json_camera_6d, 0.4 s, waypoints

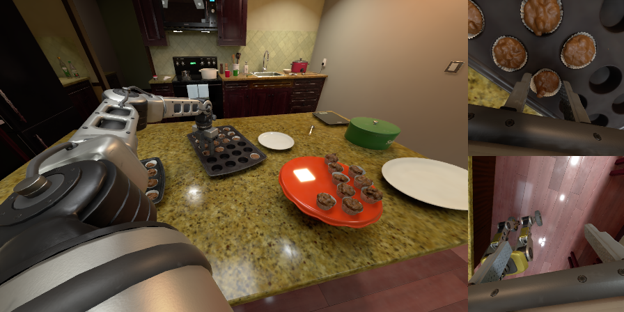R 429 145 -128, 0 81 58, 65 44 -62, 110. L -125 -25 733, 0 81 58, 83 33 -45, 44. Base. Head 49 35. Camera 440, 0 -81 -58
{"right": {"position": [0.429, 0.145, -0.128], "rotation": [0.758, -0.379, 0.531, 0.652, 0.440, -0.617], "gripper": 0.110}, "left": {"position": [-0.125, -0.025, 0.733], "rotation": [0.557, -0.483, 0.676, 0.830, 0.325, -0.452], "gripper": 0.044}, "base": [0.000, 0.000, 0.000], "head": [0.861, 0.619]}

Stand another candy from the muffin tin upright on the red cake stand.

{"right": {"position": [0.429, 0.145, -0.128], "rotation": [0.758, -0.379, 0.531, 0.652, 0.440, -0.617], "gripper": 0.110}, "left": {"position": [-0.125, -0.030, 0.728], "rotation": [0.557, -0.482, 0.676, 0.830, 0.327, -0.452], "gripper": 0.039}, "base": [0.000, 0.000, 0.000], "head": [0.860, 0.619]}
